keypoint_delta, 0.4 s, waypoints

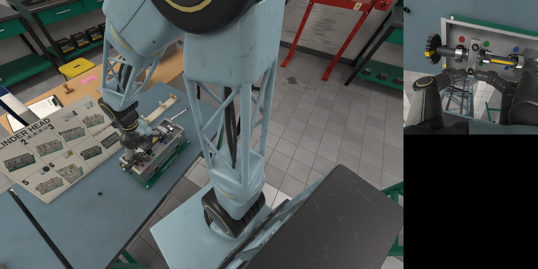R -246 626 382, 0 100 0, 47 0 88, 12, tips 0 -19 158, 30 116 164, 0 17 160, -30 117 163. Base. Camera 780, 0 79 61, 100 0 0

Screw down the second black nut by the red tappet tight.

R501500500519501501478501498t500499500i500509492m500500500r500507494
